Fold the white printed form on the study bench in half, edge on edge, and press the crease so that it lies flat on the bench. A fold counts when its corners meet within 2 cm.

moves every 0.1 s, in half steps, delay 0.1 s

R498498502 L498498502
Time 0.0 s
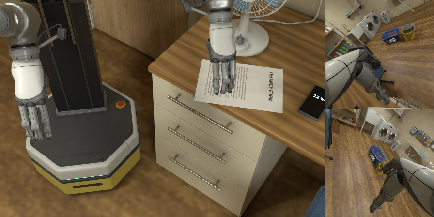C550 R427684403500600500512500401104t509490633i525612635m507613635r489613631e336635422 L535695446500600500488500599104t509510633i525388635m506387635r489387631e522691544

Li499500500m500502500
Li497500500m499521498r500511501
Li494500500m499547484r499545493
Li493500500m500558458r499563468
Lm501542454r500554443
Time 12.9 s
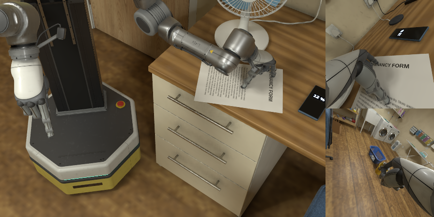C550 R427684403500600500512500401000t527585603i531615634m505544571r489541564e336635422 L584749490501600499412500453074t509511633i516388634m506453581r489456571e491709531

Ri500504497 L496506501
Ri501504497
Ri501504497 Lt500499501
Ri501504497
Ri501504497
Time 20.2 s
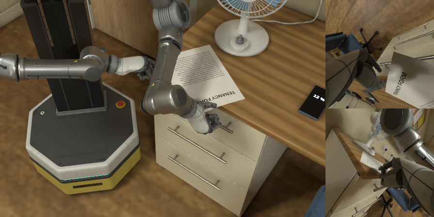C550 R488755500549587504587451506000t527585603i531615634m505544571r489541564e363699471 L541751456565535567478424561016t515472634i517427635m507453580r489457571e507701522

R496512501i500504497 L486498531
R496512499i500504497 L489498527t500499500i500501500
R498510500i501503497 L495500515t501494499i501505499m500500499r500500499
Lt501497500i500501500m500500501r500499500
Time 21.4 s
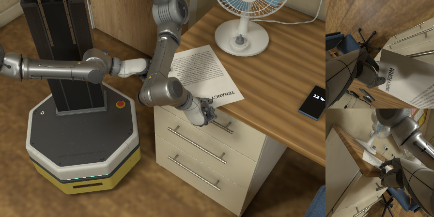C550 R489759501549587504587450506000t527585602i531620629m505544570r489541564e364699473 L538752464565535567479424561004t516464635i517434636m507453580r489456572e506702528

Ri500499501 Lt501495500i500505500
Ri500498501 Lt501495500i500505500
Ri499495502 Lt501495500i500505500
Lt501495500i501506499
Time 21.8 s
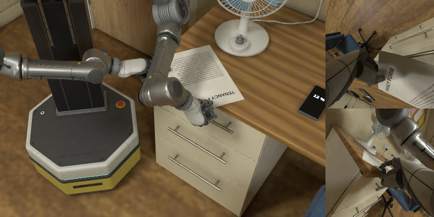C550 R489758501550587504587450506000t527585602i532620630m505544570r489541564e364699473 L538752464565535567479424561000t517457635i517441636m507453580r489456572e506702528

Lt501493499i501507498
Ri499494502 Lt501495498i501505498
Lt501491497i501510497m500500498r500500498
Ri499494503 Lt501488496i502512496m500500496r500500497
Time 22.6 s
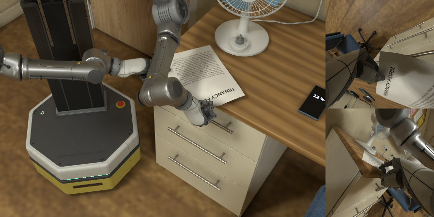C550 R489758501550586504586450506000t527585602i531619631m505544570r489541564e364699473 L538751464565535567479424561000t517456635i518442636m507453576r489456568e506702528

Lt501488496m500500497r500500497
Ri500495502 Lt501488496m500500497r500499497
Lt501488496m500500497r500499497
Ri500496501 Lt501488496m500500497r500499497
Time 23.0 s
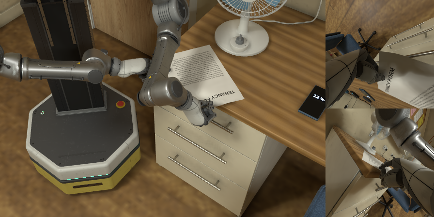C550 R489758501550586504586450506000t527585602i531619631m505544570r489541564e364699473 L538752464565535567479424561000t517456635i518442636m507453572r489456564e506702528

Lt501488496m500500497
Lt501488496i502512496m500499498r500499498
Ri499495502 Lt501488496m500499498
Lt501488496m500499499r500498499
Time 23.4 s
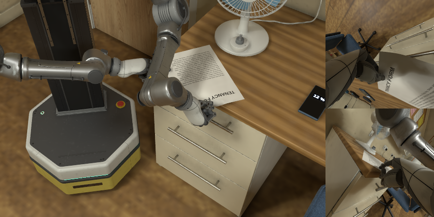C550 R489758501550586504586450506000t527585602i531619631m505544570r489541564e364699473 L538752464565535567479424561000t517456635i518442636m507452569r489455561e506702528

Lt501488496
Lt501488496
L498498502t501488496
Ri499494501 L497488505493500497500t501488496
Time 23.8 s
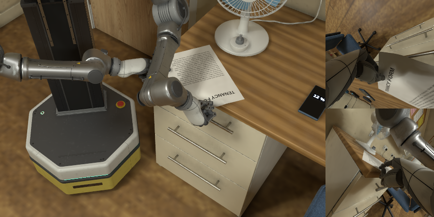C550 R489758501550586504586450506000t527585602i531619631m505544570r489541564e364699473 L538751464565535567479424561000t517456635i518442636m507452568r489453560e506702528

L495466507482500493500t501488496
L495450513474500491500t501488496
Ri499494502 L493444518469500490500t501488496e515492552
L492442520467500488500t501488496
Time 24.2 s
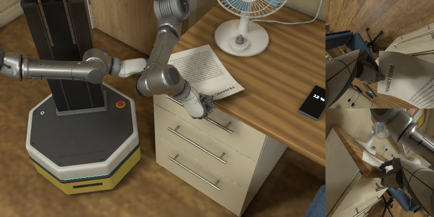C550 R489758501550587504586450506000t527585602i531619630m505544570r489541564e364699473 L538744465567542561475435571000t517456635i518442636m507452568r489453560e507702535

L491442524467500486500t501488496
Ri499494503 L490446531467500486500t501488496
Ri499493503 L489450535467500486500t501488496
L487452537467498486500t501488496
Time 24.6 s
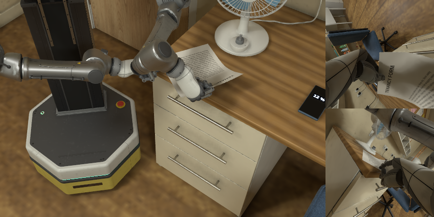C550 R489758501550587504586450506000t527585602i531619631m505544570r489541564e364699473 L536733470572550549471457586000t517456635i517442636m507452568r489453560e509700548

L486456540467498486500t501488496
L486462540467500486500t501489496
L485466544467500486500t501489496
L483472548467500486500t501489496
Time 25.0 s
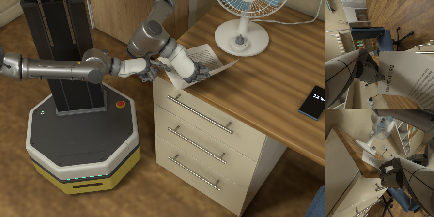C550 R489758501550586504586450506000t527585602i531618631m505544570r489541564e364699473 L533724478576554536468484593000t517456635i517442636m507452568r489453560e506697564

Ri500494502 L482480551467500486500t501488496e484472579
L482486553467500486500t501488496e482468579
L481492555467500486500t501488497e476466581
L478496560467500486500t501489497e471460579
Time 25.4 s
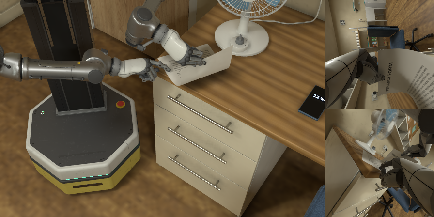C550 R489758501550586504586450505000t527585602i531618631m505544570r489541564e364699472 L530720488581554522467511594000t517455635i517442636m507452568r489453560e502691582

L477498566467500486500t501489496e471456577
L474506573467500488500t501489496e470452573
L471520577467500488500t501489496e473454567
L472534581469500488500t501489496e474460554
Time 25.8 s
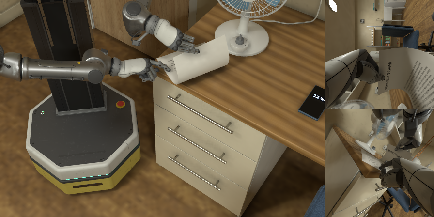C550 R489758501550586504586450505000t527585602i531618631m505544570r489541564e364699472 L525721502586551508469537588000t517455635i517442636m507452568r489453560e496682599

L474548581473500489500t501489496e475470540
L474556575480500492500t501489496e477484525
L478560564487498495500t501488496e478496513
L481558549493498497500t501488496
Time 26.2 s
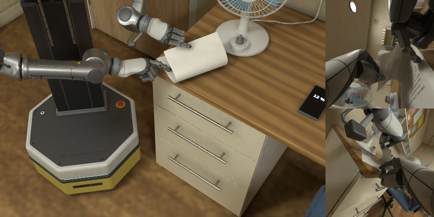C550 R489758501550586504586450505000t527585602i531618631m505544570r489541564e364699472 L519731518589545499473555579000t517456635i518442636m507452568r489453560e491675608

L487550537t501488496
L491536524t501488496
L494518511t501488496
L498504502500500502500t501488496
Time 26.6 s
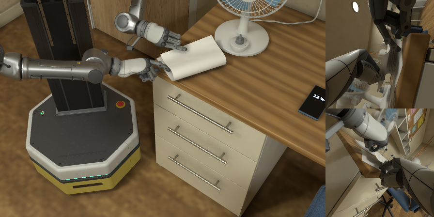C550 R489758501550586504586450505000t527585602i531618631m505544570r489541564e364699473 L517741525590544499473556578000t517456635i517442636m507452568r489453560e487676608

Ri499495502 Lt501488496
Lt501488496
Lt501488496
Lt501488496
Ri500495502 Lt501488496
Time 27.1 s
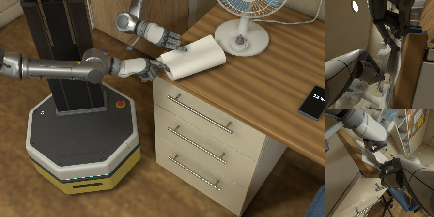C550 R489758501550586504586450505000t527585602i531619631m505544570r489541564e364699473 L517741525589545499473556578000t517456635i518442636m507452568r489453560e487676608

Lt501488496
Lt501488496
Lt501488496
Lt501488496
Ri500495501 Lt501488496
Lt501488496
Lt501488496
Lt501488496
Lt501488496
Lt501488496
Lt501488496
Lt501488496
Ri500494502 Lt501488496
Lt501488496
Lt501488496
Ri499494503 Lt501488496
Lt501488496
Lt501488496
Lt501488496
Ri500495502 Lt501488496
Ri500496501 Lt501488496
Lt501488496
Lt501488496
Ri500495502 Lt501488496
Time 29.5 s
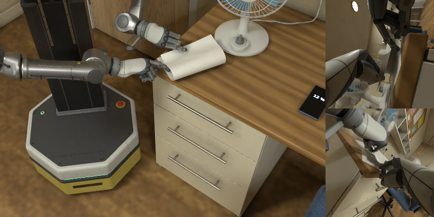C550 R489758501550586504586450505000t527585602i531619631m505544570r489541564e364699473 L517741525589545499473556578000t517456635i518442636m507452568r489453560e487676608

Lt501488496
Lt501488496
Lt501488496
Lt501488496
Ri500495501 Lt501488496
Lt501488496
Lt501488496
Ri499495502 Lt501488496
Lt501488496
Lt501488496
Lt501488496
Lt501488496
Ri500494502 Lt501488496
Lt501488496
Lt501488496
Lt501488496
Lt501488496
Lt501488496
Lt501488496
Lt501488496
Lt501488496
Lt501488496
Lt501488496
Lt501488496
Lt501488496
Ri499494502 Lt501488496
Lt501488496
Lt501488496
Lt501488496
Lt501488496
Lt501488496
Lt501488496
Ri500494502 Lt501488496
Lt501488496
Lt501488496
Lt501488496
Lt501488496
Lt501488496
Lt501488496
Lt501488496
Lt501488496
Lt501488496
Lt501488496
Lt501488496
Lt501488496
Lt501488496
Lt501488496
Lt501488496
Lt501488496
Lt501488496
Lt501488496
Lt501488496
Lt501488496
Lt501488496
Lt501488496
Lt501488496
Lt501488496
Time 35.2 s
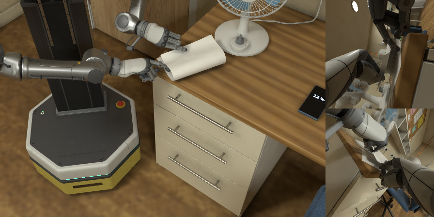C550 R489758501550586504586450505000t527585602i531619631m505544570r489541564e364699473 L517741525589545499473556578000t517456635i518442636m507452568r489453560e487676608

Lt501488496
Lt501488496
Lt501488496
R500500500 Lt501488496
R505490503 Lt501488496
R502478502 Lt501488496
R478466494i499498501 Lt501488496
R456454486498498502500i500504499 Lt501488496
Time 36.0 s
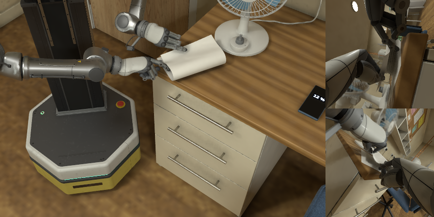C550 R490756502549587504587450505000t527585602i531613633m505544570r489541564e364699472 L517741525589545499473556578000t517456635i518442636m507452568r489453560e487676608

R464442485498496502500i500505498e468484462 Lt501488496
R491436487498494502500e499472455 Lt501488496
R535448491499490504500e554450444 Lt501488496
R565468491497486507500i500501500e597430443 Lt501488496
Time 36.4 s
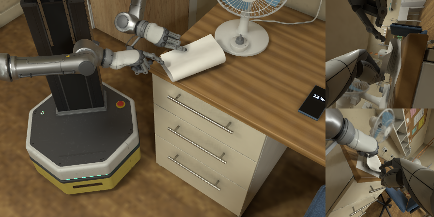C550 R484744498548588504587452508000t527585602i531618631m505544570r489541564e358695464 L517741525589545499473556578000t517456635i518442636m507452568r489453560e487676608

R571494489497488507500 Lt501488496
R559520490497492505500 Lt501488496
R533542493 Lt501488496
R512552498500498500500 Lt501488496
